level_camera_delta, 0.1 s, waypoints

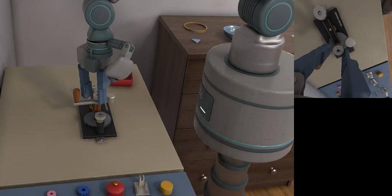R -76 554 877, 6 100 -4, 87 -7 -48, 35. Base. Camera 652, 5 52 85, 100 -10 0

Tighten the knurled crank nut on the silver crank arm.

R494500501500528500483
